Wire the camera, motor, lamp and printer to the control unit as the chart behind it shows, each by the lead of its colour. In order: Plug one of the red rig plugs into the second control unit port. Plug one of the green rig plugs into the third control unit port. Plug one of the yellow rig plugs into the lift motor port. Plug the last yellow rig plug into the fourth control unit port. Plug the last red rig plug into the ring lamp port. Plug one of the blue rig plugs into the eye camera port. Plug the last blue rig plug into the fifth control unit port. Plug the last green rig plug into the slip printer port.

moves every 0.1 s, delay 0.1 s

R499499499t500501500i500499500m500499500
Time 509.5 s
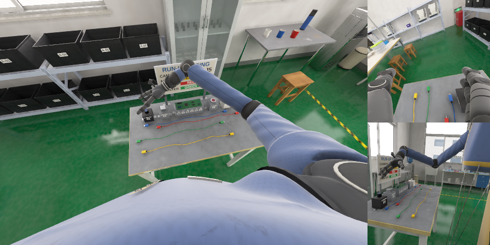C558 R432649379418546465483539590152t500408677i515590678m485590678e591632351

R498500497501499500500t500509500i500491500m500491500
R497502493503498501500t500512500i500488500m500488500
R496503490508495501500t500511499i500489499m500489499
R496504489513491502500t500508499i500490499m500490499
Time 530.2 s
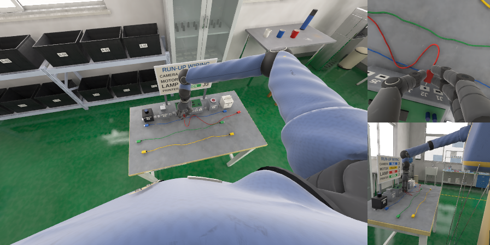C558 R501705397500600500410500457009t500484676i515514677m485516679e597577374

hold
R498498500
R498498501500499500500
R498498502
R499498502
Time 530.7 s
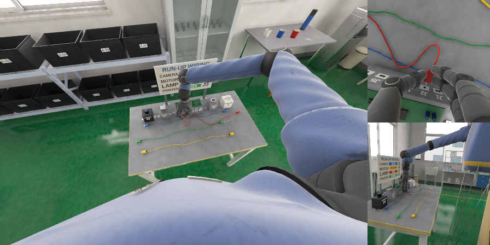C558 R500705397500600500410500456009t500484676i515514677m485516679e596577374

R499498502
R498499503
R498499503
R498499503
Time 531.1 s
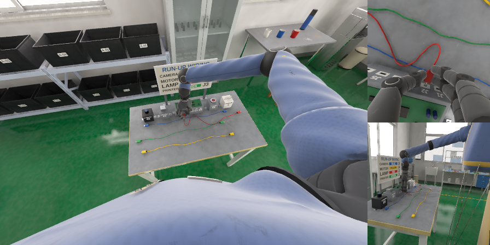C558 R500704399500600500410500456009t500484676i515514677m485516679e596577374

hold
hold
hold
R499498500t500509496i500496498m500490496
R499498503t500511496i500494499m500489496
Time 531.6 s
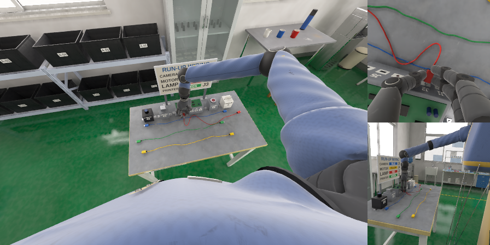C558 R500704400500600500410500456009t500484676i515514677m485516679e595577375

R498499504
R498499505i500494498m500488495
R498498507
R498498506
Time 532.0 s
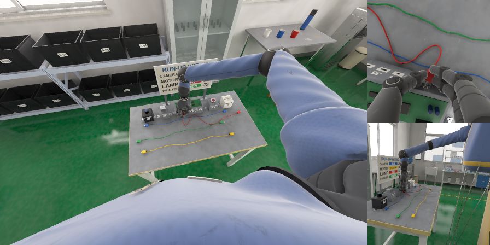C558 R500705402500600499410500456006t500486676i515511677m485518679e594577375

R497497508
R497497509501500500500t500507497i500494497m500485495
R497497508
R499499499500500500500t500508497i500493497m500487496
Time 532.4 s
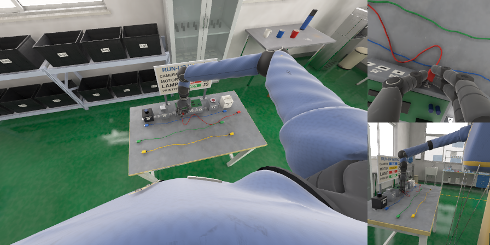C558 R499705404500600499410500456007t500487675i515514678m485518679e593577376

R499497499500500500500
hold
hold
hold
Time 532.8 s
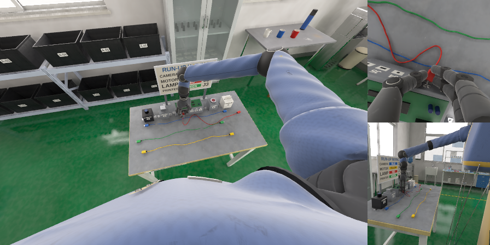C558 R499705403500600499410500456007t500486676i515514678m485518679e593577375

hold
R499497501501500500500t500508496i500495497m500488496
R500497500t500504498i500497499m500494498
R500497498t500499500i500501500m500500501
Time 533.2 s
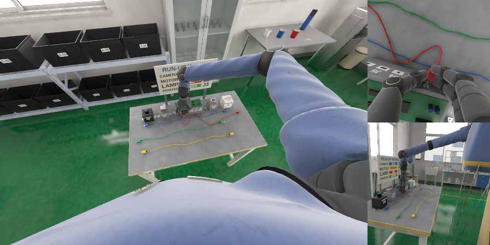C558 R499705403500600500410500456007t500486675i515514678m485518679e593577375

R500499498500501500500t500498500i500502500m500501500
R500500497500502500500t500497500i500503500m500503499
R500500497500502500500i500503500m500502499
R499499497500502500500
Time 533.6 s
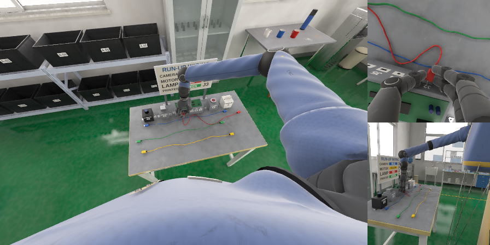C558 R500705402500600500409500458013t500483676i515516678m485520679e594577375

R499499498
Rt500499500i500501500m500499500
Rt500502501i500496500m500494499
Rt500503501m500493499
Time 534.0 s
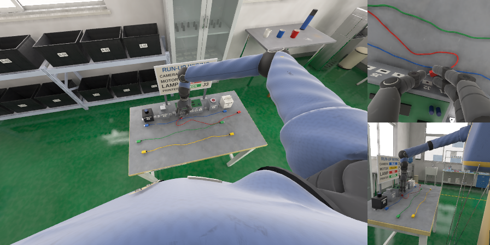C558 R500705402500600500409500459015t500482676i515518678m485521679e595578375

Ri500495500m500494499
Rt500505500i500495500m500495500
Rt500505500i500495500m500496500
Rt500505500i500495500m500496500
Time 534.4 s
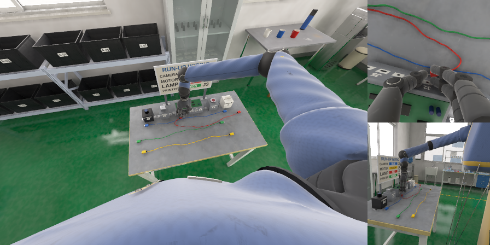C558 R500705402500600500409500459003t500487677i515512678m485513678e595578375

Rt500504500i500496500m500495500
Rm500495500
Rt500502499m500499499
Rt500506497i500495498m500497498
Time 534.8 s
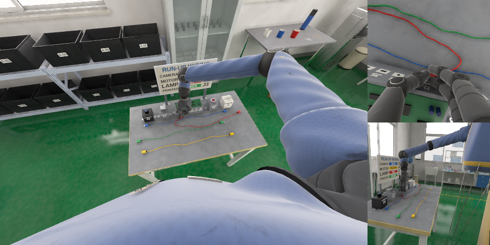C558 R500705402500600500409500459000t500491677i515507678m485508678e595578375

Rt500510496i500492497m500494497
Rt500511495i500491496m500493497
R499499500t500504498i500496498m500497499
R499499502t500500501i500499500m500501501
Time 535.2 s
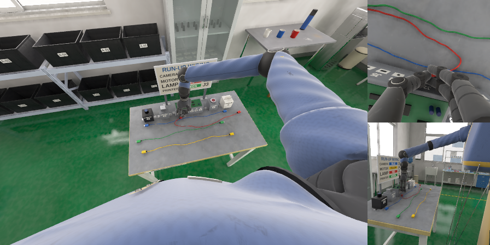C558 R500705402500600500409500459000t500495675i515506677m485507677e595578375

R499499504t500500501
R499498504t500501500
R498498505t500500499
R498499506m500499500
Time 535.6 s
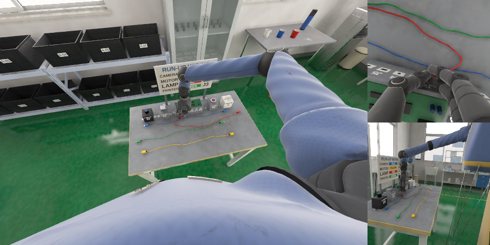C558 R500705403500600499409500458000t500494676i515507678m485508678e594578375

R498499507t500501500
R498499509i500498499m500498499
R499499500500500500500t500503499i500497499m500496499
R498499499501501500500t500505498i500496498m500494498
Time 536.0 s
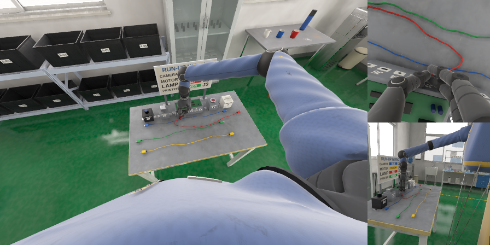C558 R500705404500600499409500458000t500493676i515506678m485510678e593578376

Rt500506497i500494498m500493498
Rm500495498
Rt500505498i500495498
Rt500504498i500496498
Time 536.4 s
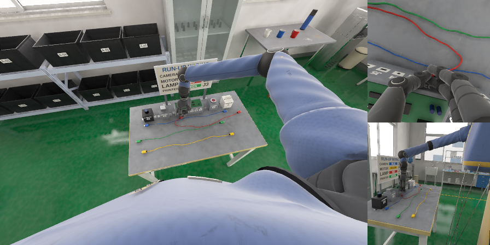C558 R500705403500600499409500458000t500494676i515506678m485507678e594578375

Rm500496499
Rt500503499i500497499m500497499
Rt500499500i500499500m500499500
hold
Ri500499499
Rt500501500
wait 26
R499498497i500499500m500499500
R500498492501502500500t500498500i500501500m500501500
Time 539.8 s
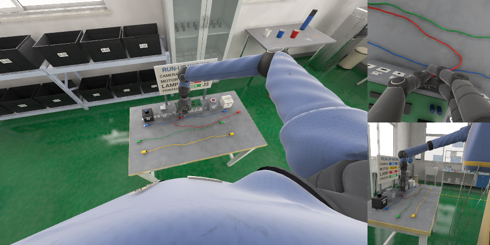C558 R500705403500600499409500458000t500493676i515506678m485508678e594578375

R497499490501505500500t500489500i500510500m500509500
R492500491500508500500t500482500i500515500m500516500
R491500493500508500500i500515500
R492500495500507500500
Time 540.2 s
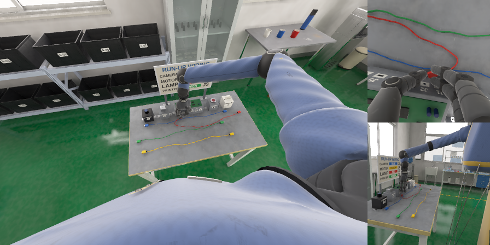C558 R498705400500600500406500467015t500480676i515517678m485518678e594579374

R494500497500505500500
R496500498
hold
hold
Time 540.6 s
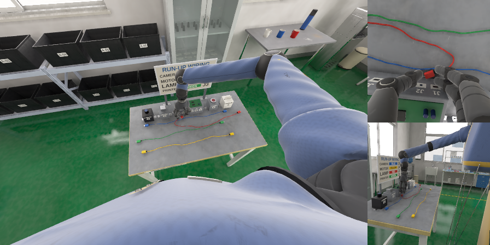C558 R496706399500600500404500472026t500475676i515523678m485524678e593581374

R499498499
hold
hold
R499499499
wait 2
R500500500
R501502500
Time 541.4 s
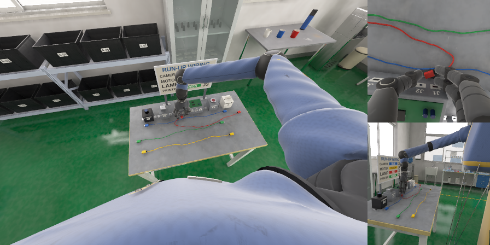C558 R496706399500600500404500472026t500475676i515523678m485524678e593581374

R502503500
R503503501
R503503501
R502503501
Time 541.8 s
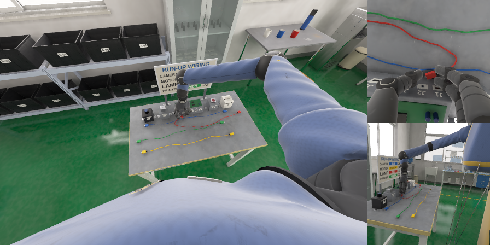C558 R497708400500600500404500472026t500475676i515523678m485524678e593582374

R502503501
R502503501
R502503500
R502503500
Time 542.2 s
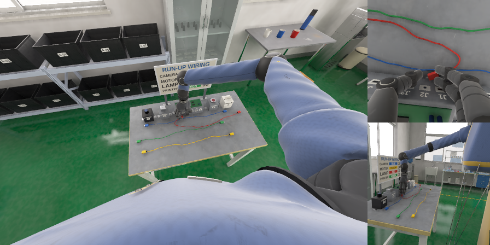C558 R498709400500600500404500472026t500475676i515523678m485524678e594583374

R502503500
R500502500
R499502499
R499502499
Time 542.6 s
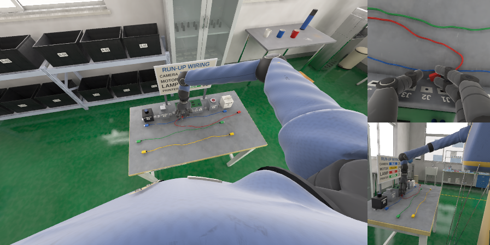C558 R499711401500600500404500472026t500475676i515523678m485524678e594584373

R499502499
R499502499
R500498499
hold
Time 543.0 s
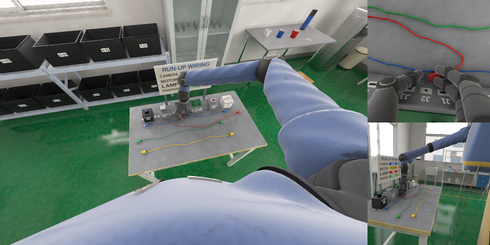C558 R499712401500600500404500472026t500475676i515523678m485523678e594584373

hold
hold
hold
hold
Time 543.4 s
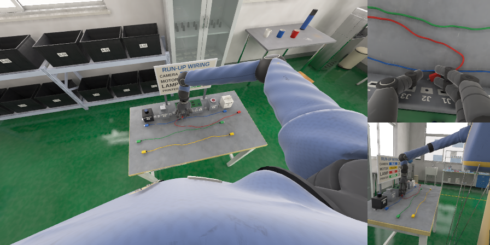C558 R499712401500600500404500472026t500475676i515523678m485523678e594584373

R499499498
R499500498
hold
R500501499
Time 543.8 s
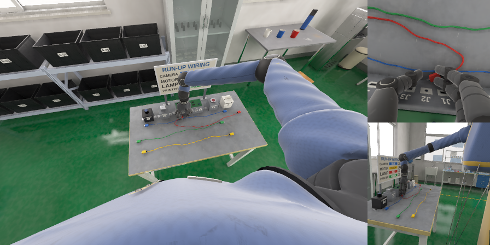C558 R499712401500600500404500472026t500475676i515523678m485523678e594584373

hold
R501500498
R501500496
R502500493
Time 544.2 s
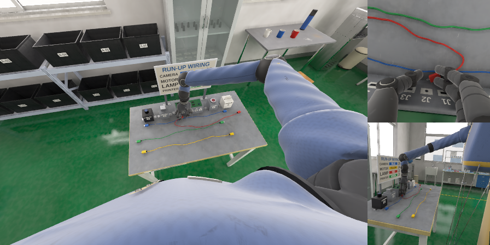C558 R499712400499600500404500472026t500475676i515523678m485523678e595584373

R503500491500499499500m500501501
R504500490500495499500
R505500489500491500500
R505500490499489500500
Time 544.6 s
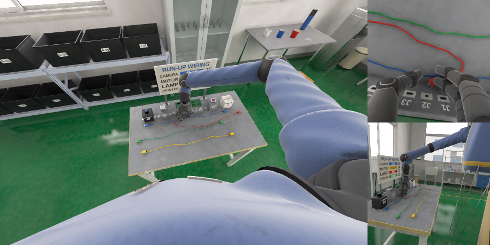C558 R501712397500600501406500467026t500475676i515523678m485523678e596584372

R505500490499488499500m500502501
R504499491500488499500
R504499491500489500500
R504500491500491500500m500500499
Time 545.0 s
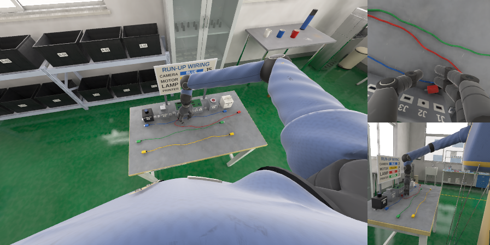C558 R503713394500600500412500452026t500475676i515523678m485524679e598583372

R503500492500493500500
R501500495500494500500
R500500497500496500500
hold
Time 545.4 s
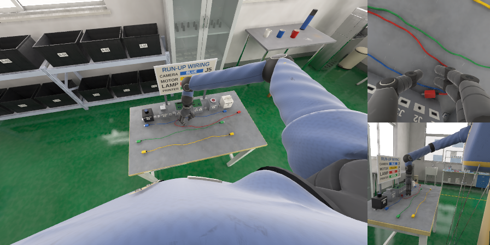C558 R505713391500600500419500442026t500475676i515523678m485524678e600583372

hold
R499498499
R499494499
R498490500500502500500
R493490501500508500500
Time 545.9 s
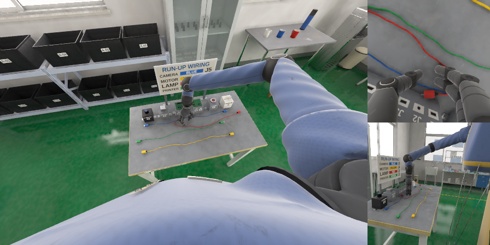C558 R505712390500600500419500441026t500475676i515523678m485524678e601583371

R488493502500514500500
R486497502500516499500
R487499503500517499500
R487499503500518500500
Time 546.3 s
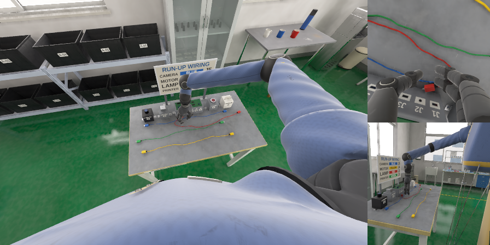C558 R500710392500600500410500457026t500475676i515523678m485524678e597583372

R488498502500517500500
R488498502501516500500
R488499502501516500500e490504502
R489499501500515500500e490502502
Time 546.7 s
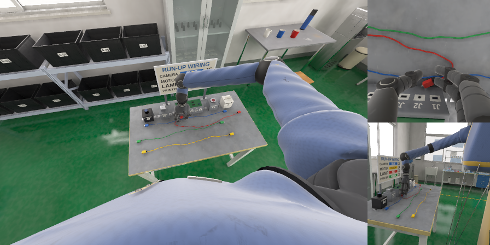C558 R495710393500600500402500482026t500475676i515523678m485524678e594587373

R489499502500512500500e489496504
R490503502500508500500e488494505
R492506501500505500500e489497504
R496506500500503500500e494501501
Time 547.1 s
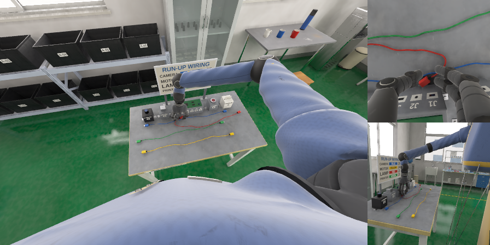C558 R491711395500600500400500501026t500475676i515523678m485524678e588585375

R499504499
hold
R499499499
hold
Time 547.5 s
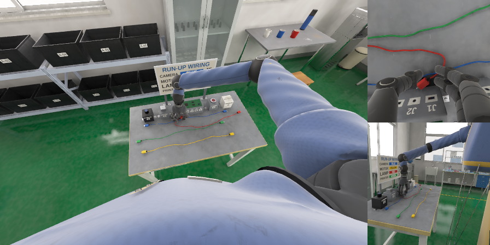C558 R490713395500600500400500504026t500475676i515523678m485524678e587586375

R499499499
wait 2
R499499499
R499500500
R499501501
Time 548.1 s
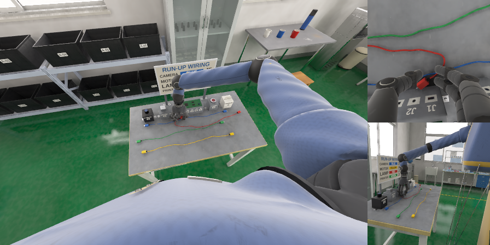C558 R490713395500600500400500503026t500475676i515523678m485524678e587586375

R499501500
R499501499
R499502499
R499502499
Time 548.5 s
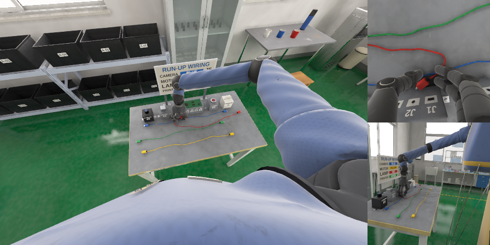C558 R490714395500600500400500503026t500475676i515523678m485524678e587586375

R499501499
R499501499
R499502499
R499499499
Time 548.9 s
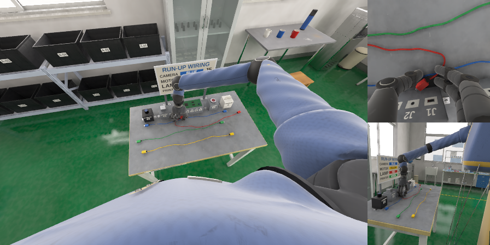C558 R490715396500600500400500503026t500475676i515523678m485524678e586587375

hold
hold
Ri500501501
hold
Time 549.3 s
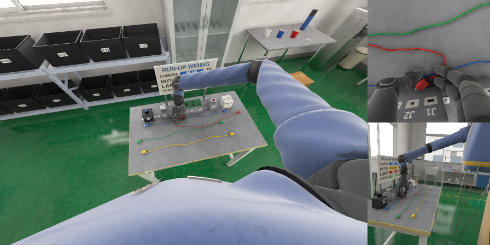C558 R490715395500600500400500503026t500475676i515523678m485524678e586587375

hold
R500498496
R501498494
R503498491i500501500
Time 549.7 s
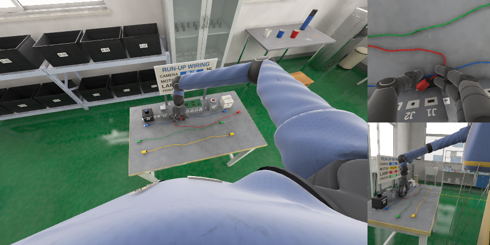C558 R490715395500600500400500503027t500475676i515524679m485524678e587587374

R504499488i500500499
R506499486
R507499486m500500501
R507499486
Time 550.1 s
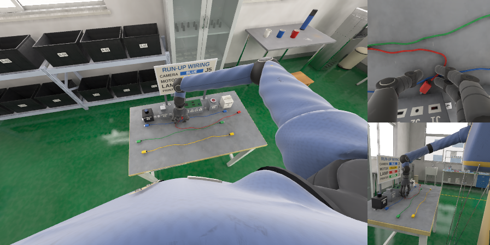C558 R493715390500600500400500503027t500475676i515524678m485524678e590587374

R507499485
R507499486m500498500
R507500488
R505500491
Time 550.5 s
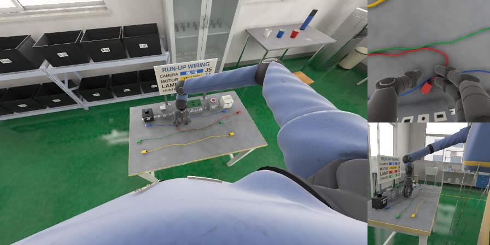C558 R496715384500600500400500503027t500475676i515524678m485524679e594588372

R503499494
R501500497
hold
Rm500498499
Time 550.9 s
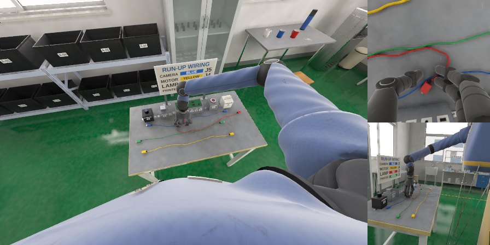C558 R497715382499600500400499503027t500475676i515524678m485524678e596588372

hold
hold
R500499499
hold
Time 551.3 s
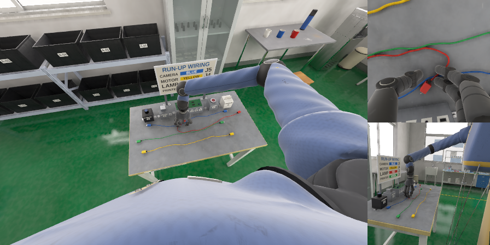C558 R497715382500600500400500503026t500475676i515524678m485524678e596589371

hold
hold
R499498499m500499500
R499495500
R499491501
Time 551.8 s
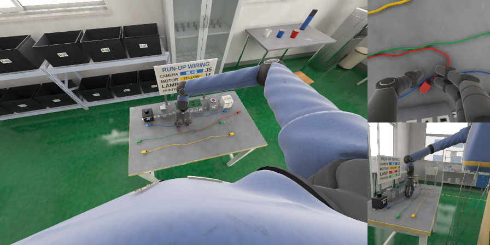C558 R497715382500600500400500503026t500475676i515524678m485523678e596588371

R499489504500505500500m500501500e500493502
R500489508500511500500
R501493510500514499500
R502497510500515499500
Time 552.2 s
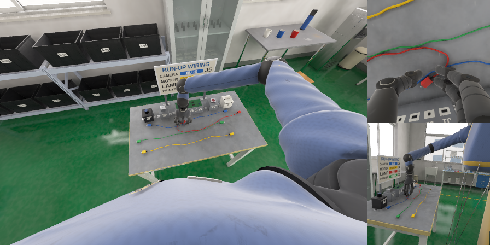C558 R497711385500600500401500512026t500475676i515524678m485523678e596586372

R502499509500515500500
R501499508501513500500
R501499507501511500500
R501500507500509500500
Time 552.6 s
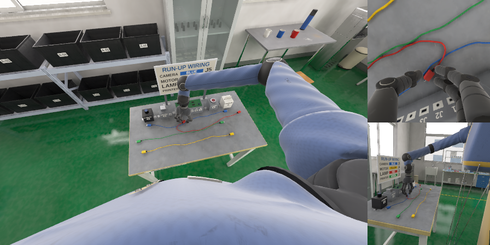C558 R499711389500600500405500531026t500475676i515524678m485524678e597587371

R501504505500506500500
R500507502500503500500
R499506500
R499503500
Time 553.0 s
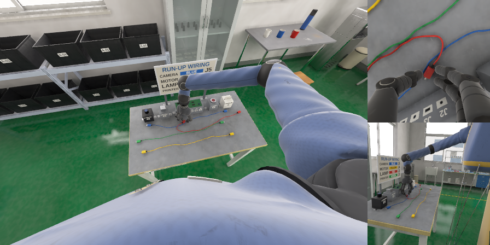C558 R499713391500600500410500543027t500475676i515524678m485524678e597589371

hold
hold
Rt500503500i500497500m500496500
Rt500504500i500496500
